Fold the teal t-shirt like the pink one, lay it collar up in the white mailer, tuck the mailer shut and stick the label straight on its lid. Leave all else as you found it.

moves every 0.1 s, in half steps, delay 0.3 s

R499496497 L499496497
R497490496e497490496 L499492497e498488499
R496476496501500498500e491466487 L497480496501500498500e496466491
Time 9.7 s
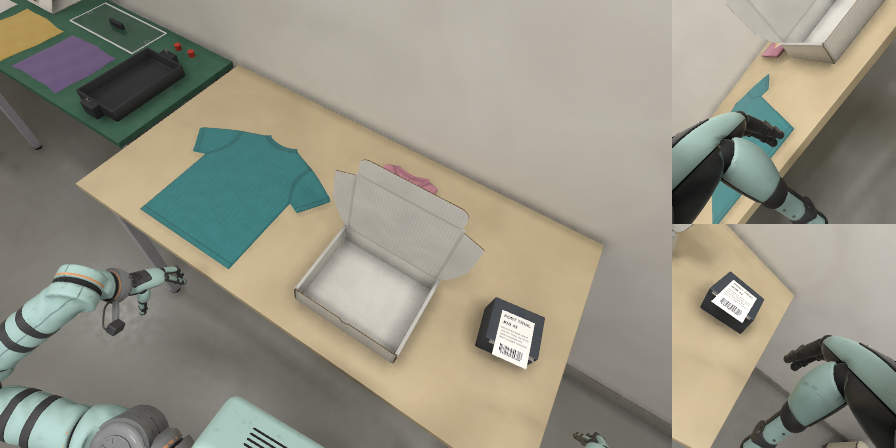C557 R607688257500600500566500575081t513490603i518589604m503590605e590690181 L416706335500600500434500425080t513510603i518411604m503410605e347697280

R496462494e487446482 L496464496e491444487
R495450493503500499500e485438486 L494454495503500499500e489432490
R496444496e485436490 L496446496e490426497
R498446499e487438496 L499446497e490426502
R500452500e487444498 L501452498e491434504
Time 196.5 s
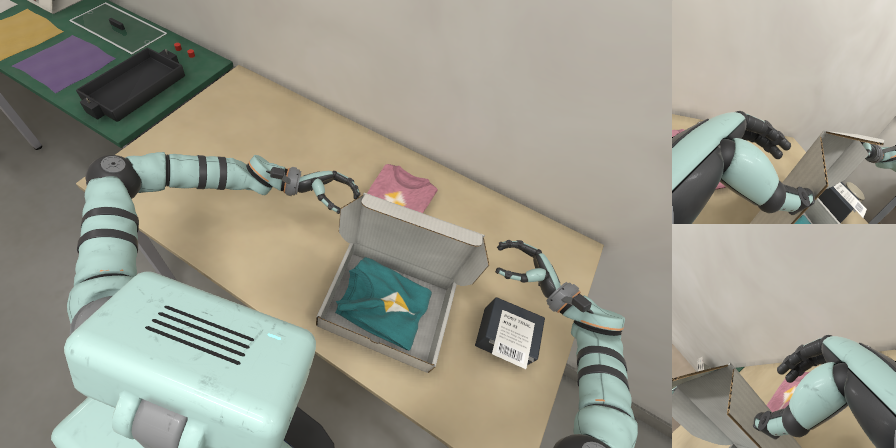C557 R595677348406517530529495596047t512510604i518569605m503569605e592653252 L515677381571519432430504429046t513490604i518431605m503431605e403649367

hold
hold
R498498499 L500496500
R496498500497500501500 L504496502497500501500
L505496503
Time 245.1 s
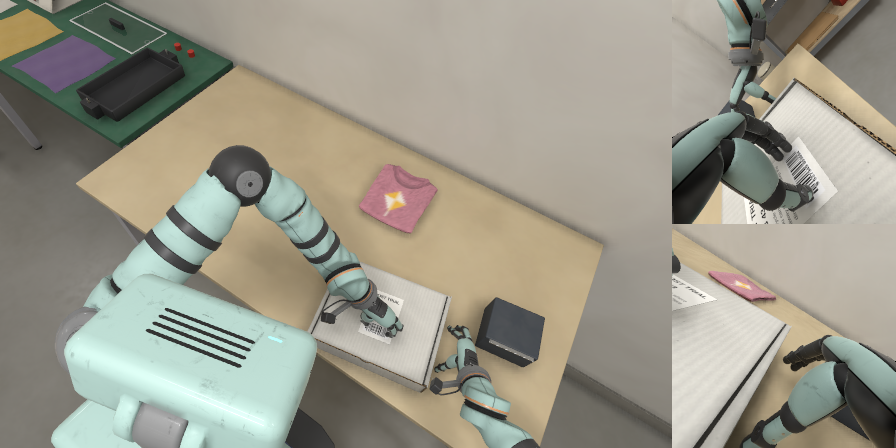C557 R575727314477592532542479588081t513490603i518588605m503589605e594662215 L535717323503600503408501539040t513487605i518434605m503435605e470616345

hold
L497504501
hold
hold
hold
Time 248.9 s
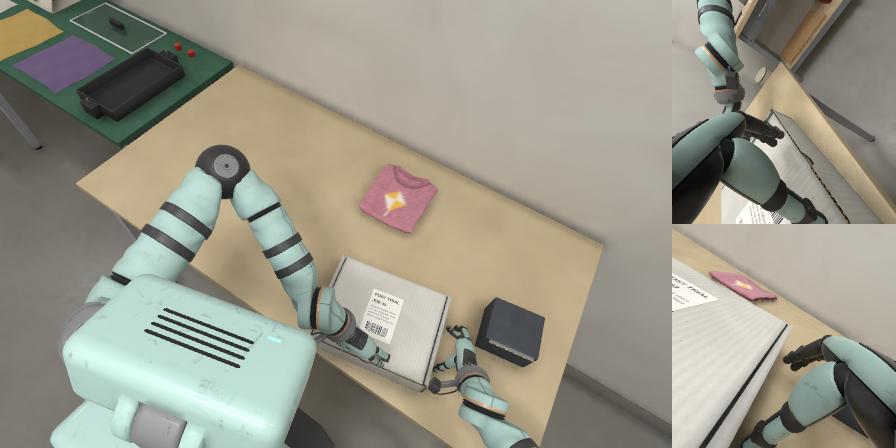C557 R574727315477592532542479588081t513490603i518588605m503589605e594662215 L523714307508599515410501543080t513510603i518411604m503410605e458631359

L487526489506502496500
L491526496506504496500
L496522500
L498516504
L498512504
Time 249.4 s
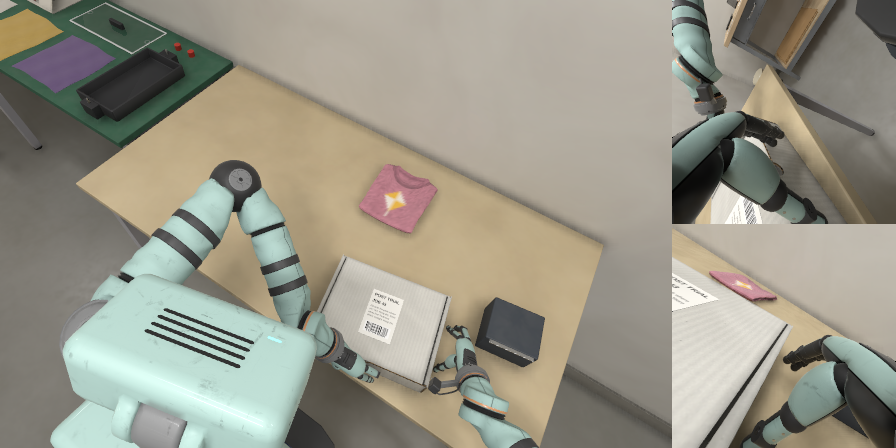C557 R574727315477592532542479588081t513490603i518588605m503589605e594662215 L520720302510597521411500545080t513510603i518411604m503410605e462640359

L500508504
L500504504
R496496500 L500500504
R493496501 L498498504
R492496503 L497498505
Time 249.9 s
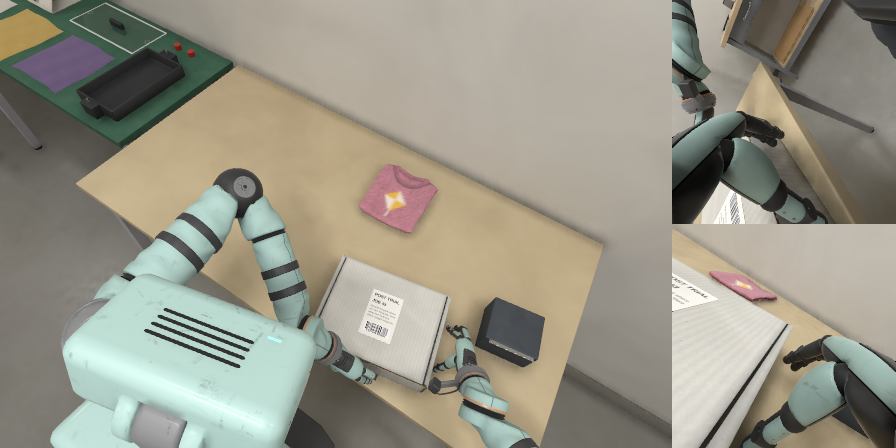C557 R574727315477592532542479588081t513490603i518588605m503589605e594662215 L520726303512597523412500547080t513510603i518411604m503410605e462645359

R491498504500502500500 L496498509
R488498505 L494496513500502500500
R487496507500502500500 L493496514e491488504
R488496510500504500500 L492496516500504500500e488488505
R489496513500506500500e500506518 L488496519501504498500e482490509
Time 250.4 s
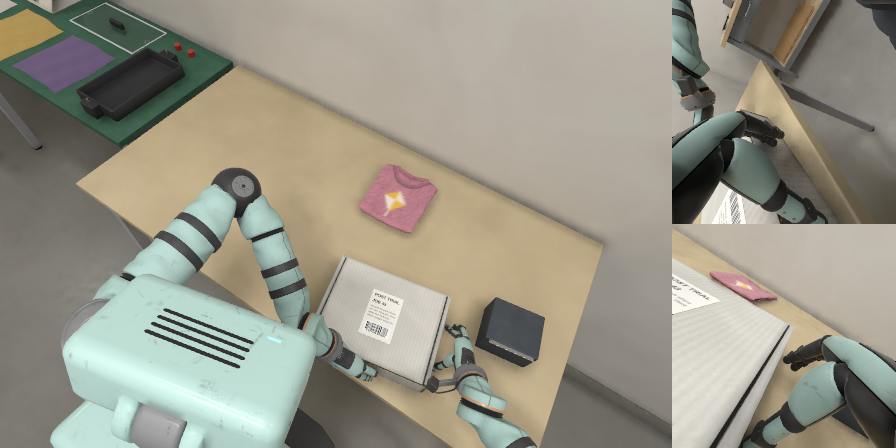C557 R573727315478592532542479588081t513490603i518588605m503589605e594663216 L520726305512597523412500547080t513510603i518411604m503410605e461645360

R488496512500506500500 L487498522501504498500e477490511
R487496513500504500500 L486498524500506500500e478490509
R486498515500506500500 L486498524500506500500
R486498515500506500500 L485498526500506500500
R486496515500506500500 L484498528500506500500
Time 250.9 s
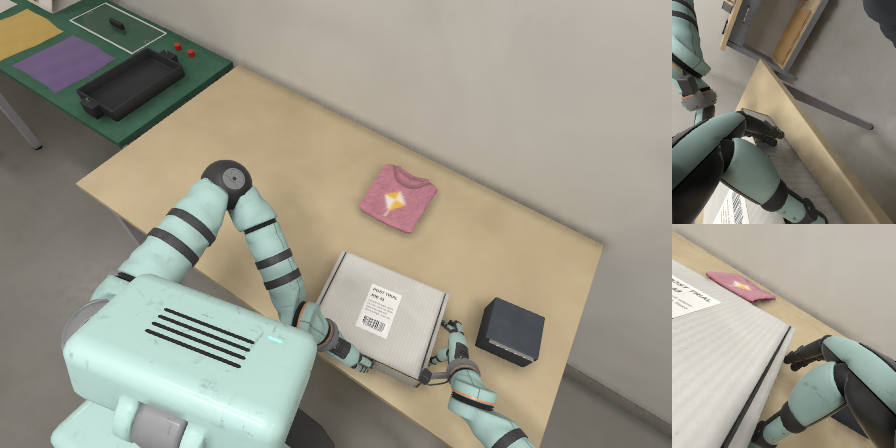C557 R571727318479592533546479586081t512490603i518588605m503589605e594665219 L518726310513596523413500550080t513510603i518411604m503410605e456643362

R485496517501506498500 L484496528500506500500
R485496517501506498500 L486496529500506500500
R486498515500506500500 L486498529500506500500
R488498516500506500500 L485498526
R488496514500506500500t501499500 L487496522500504500500m500501500
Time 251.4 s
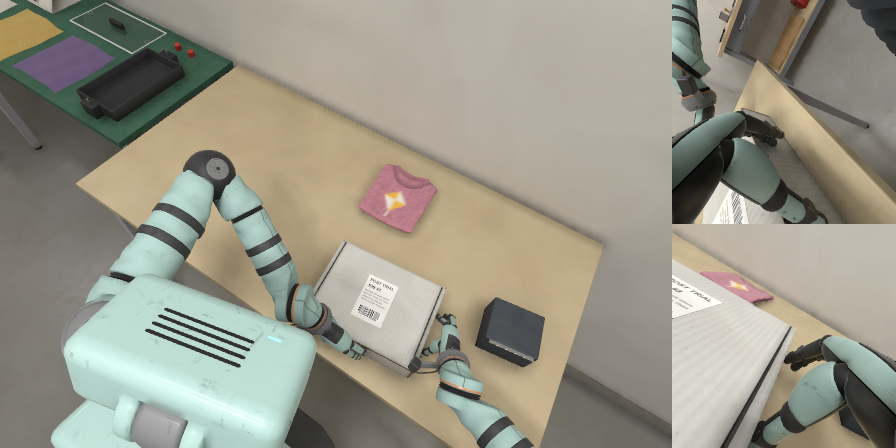C557 R568727323480592534550479584081t512490603i518588605m503589605e594669224 L514726317515597522417500555080t513510603i518411604m503410605e449640365

R488496512500506500500 L489498521502506501500
R488496512t501500500 L488498519
R490496511500502500500 L490496515500502500500
R494496508500504500500 L494498513500504500500
R494496504 L496498509
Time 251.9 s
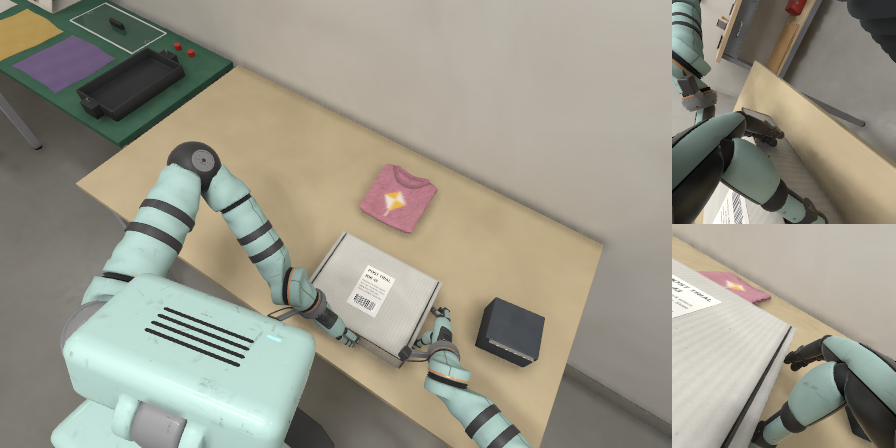C557 R565727327482592535555480581081t513489603i518588605m503589605e593673229 L511726325516596521420500559080t513511603i518411604m503410605e443636366

R496498500
hold
L496498498
hold
hold
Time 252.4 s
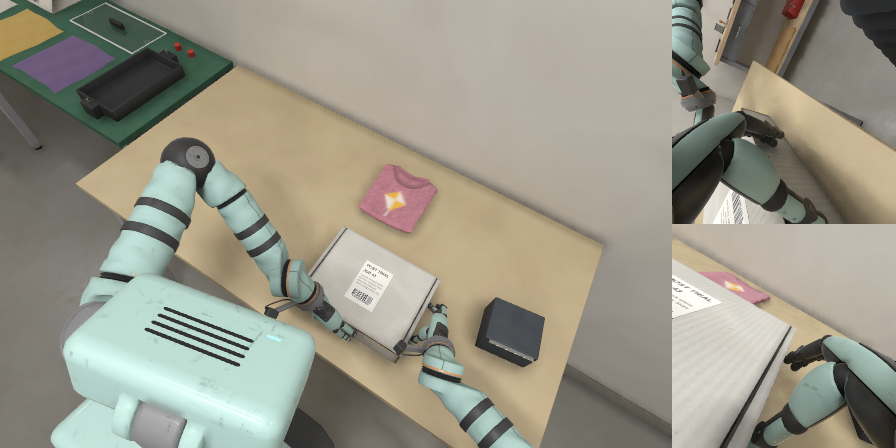C557 R563727329483592535557480580081t513490603i518588605m503589605e593675231 L510726328516596521421500561080t513511603i518411604m503411605e441634366

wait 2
Le491516504
Rt500499500 Le474538512
Le464554514
Le461566512
Le457572510
Rt500501500 Le457580505
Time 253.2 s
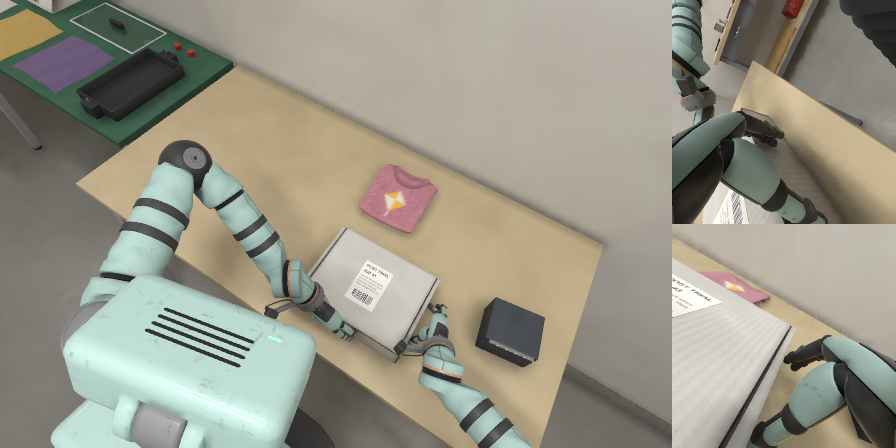C557 R563727329483592535557480580081t513489603i518588605m503589605e593675231 L510726328516596521421499561080t513511603i518411604m503411605e438638368

Le458586499
Le460592491
Le461598483
Le468602475
Le475602465
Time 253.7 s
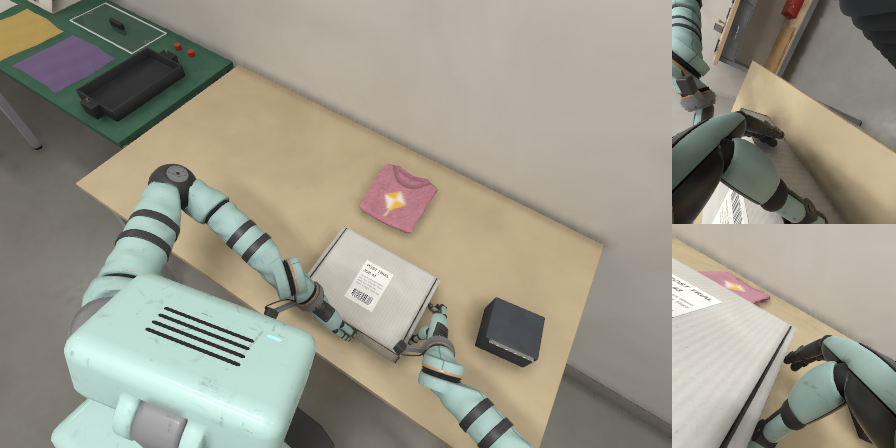C557 R563727329483592535557480580081t513489603i518588605m503589605e593675231 L510726328515597521421499561080t513511603i518411604m503411605e427659370

R501494498 L499496497e483572471
R504492497 L496492496e493528487
R505488494 L495488493
R508484493 L493486492
R511478492 L488480492
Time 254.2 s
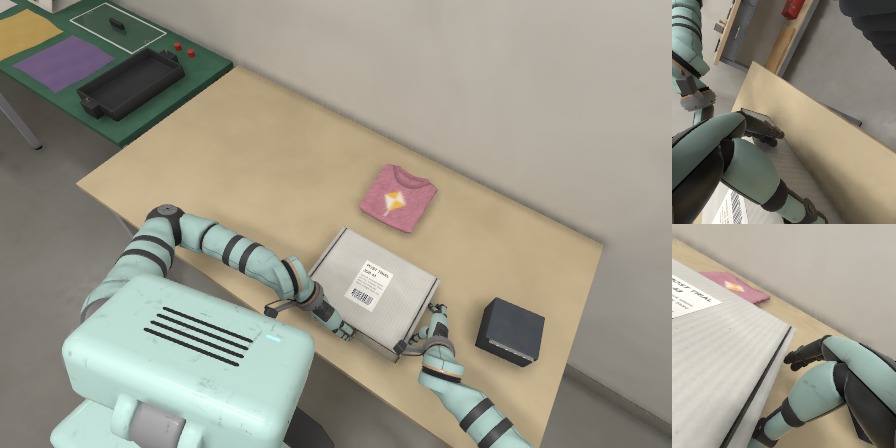C557 R563727329483592535557480580081t512490603i518588605m503589605e593674231 L509726328515597521421500561080t513511603i518411604m503411605e419683363

R512470488 L484474492
R513462487501500498500 L479468496498496499500
R515458487501498498500e508460488 L475464501496490498500
R518454487499496497500 L470462505496486496500
R518448482500496496500 L468460511494484495500
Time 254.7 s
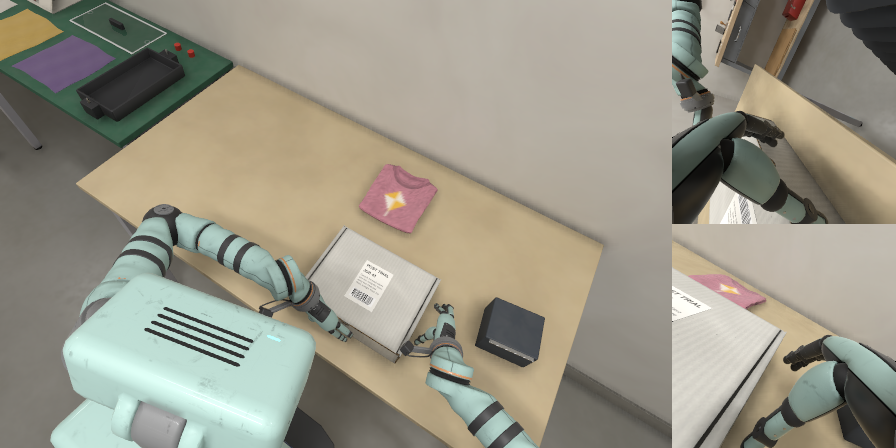C557 R566723327483592535557480580081t513490603i518588605m503589605e594670228 L507722326516596521421500561080t513511603i518411604m503411605e417682364

R520446478500496496500 L462458517494482495500
R523448476500496496500 L457456523494480495500
R527450473500496496500 L453458528494478495500
R526452470500496496500 L451462531493478496500
R525460472500496496500 L455468531493480496500e435506470
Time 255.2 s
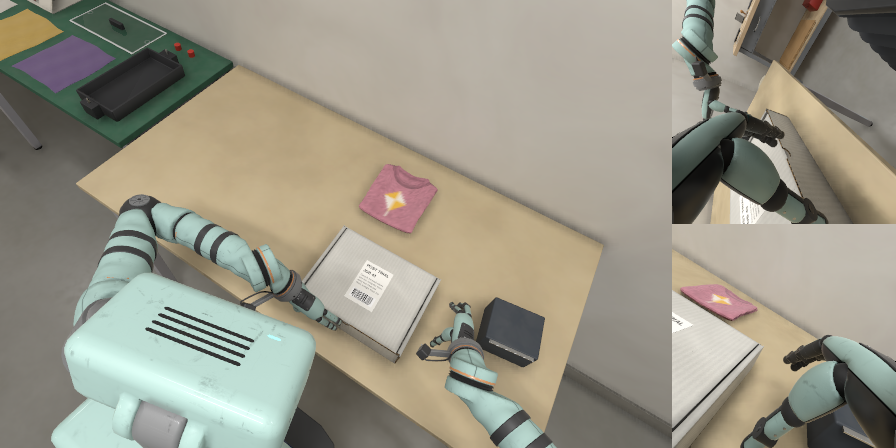C557 R572710323485592535554478581081t513490603i518588605m503589605e596658222 L499711329517597519413506549080t513511603i518411604m503411605e406675365

R525468472499496497500 L461472530496484496500e454610444
R524474474499496497500 L462476528497484496500e495688415
R521480475 L459484533496482496500e544712388
R521482475501498498500 L458490535496482496500e563666391
R521486477500496496500 L465494530496482498500e514558449
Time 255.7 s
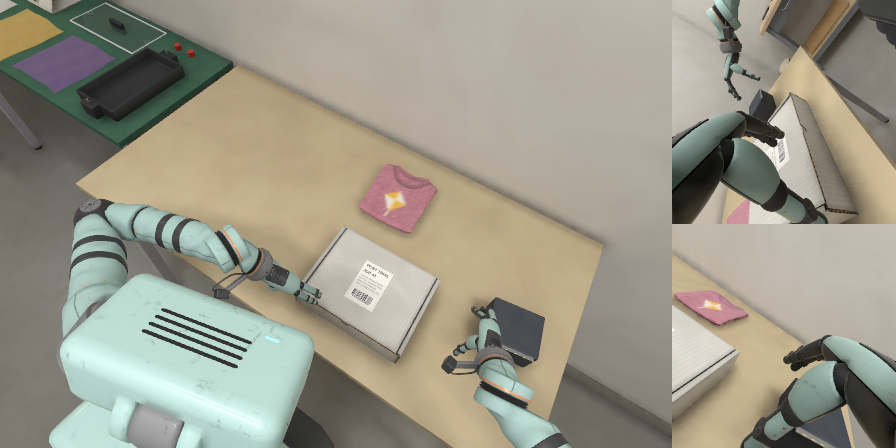C557 R579699315487593535550476583081t513490603i518588605m503589605e594645211 L487702337518597516406513532080t513511603i518411604m503411605e389677357

R516490481500496496500 L474492521498484499500e456472503
R505494489 L483494512e456462512
R500496496 L493498505500498500500
hold
hold
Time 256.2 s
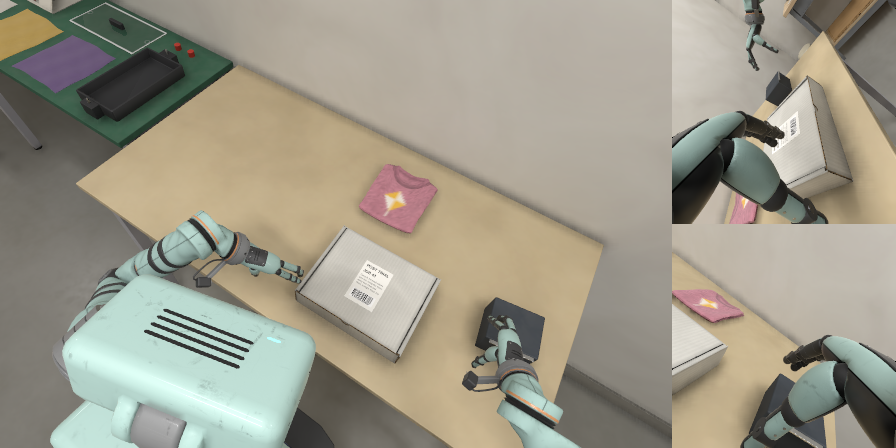C557 R585695309489593534546474585081t513490603i518588605m503589605e591639204 L477699345520597514403517516080t513511603i518411604m503411605e390706339

hold
hold
hold
R497496496
hold
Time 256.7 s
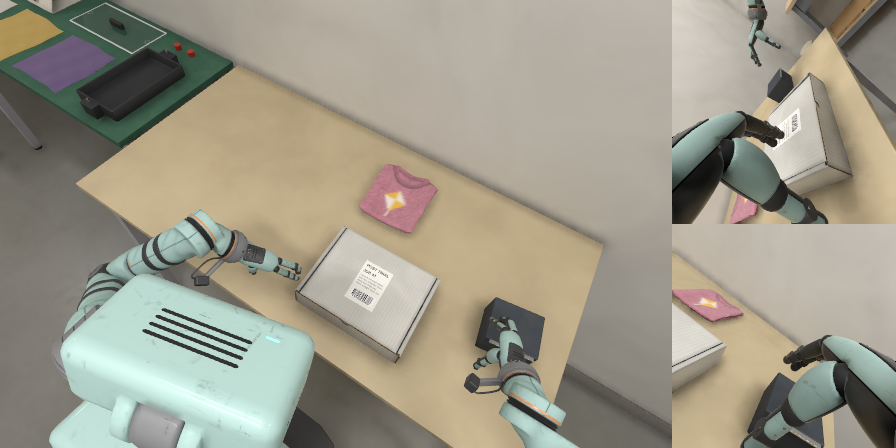C557 R586695309489593534546474585081t513490603i518588605m503589605e591639203 L477699346520597515403517515080t513511603i518411604m503411605e388704340

hold
R498498499
hold
hold
hold
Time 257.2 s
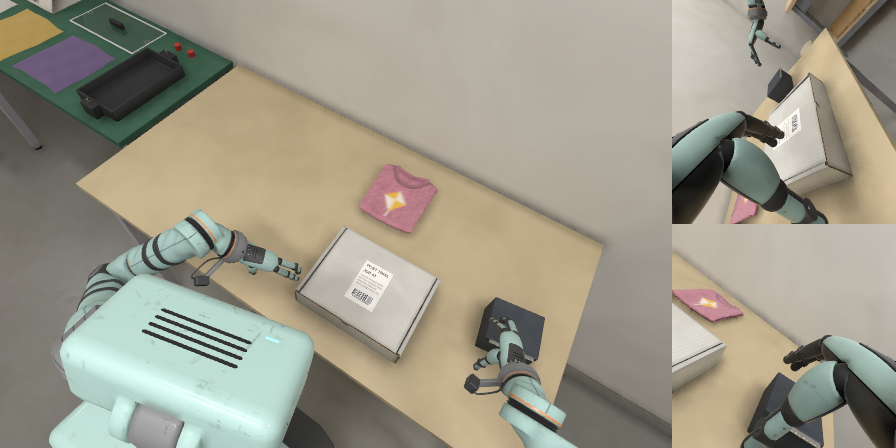C557 R586695308489593534546474585081t513490603i518588605m503589605e590638203 L477699346520597515403517515080t513511603i518411604m503411605e388704340

hold
hold
hold
hold
hold
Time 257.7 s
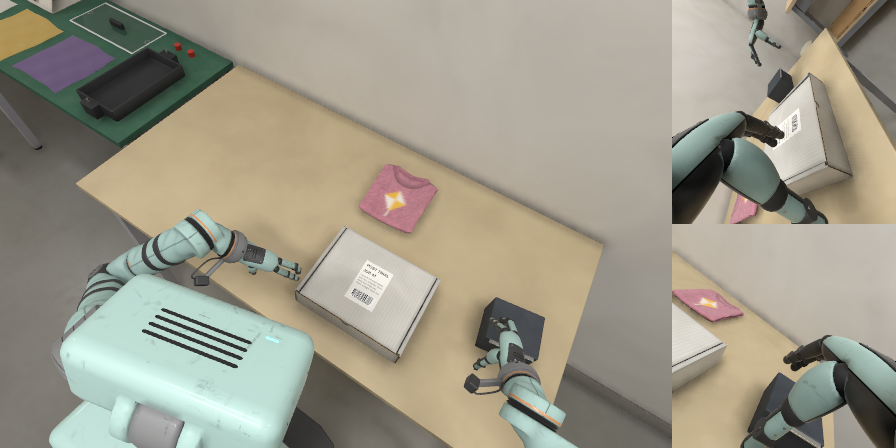C557 R586695308489593534546474585081t513490603i518588605m503589605e591639203 L477699346520597515403517515080t513511603i518411604m503411605e388704340

done
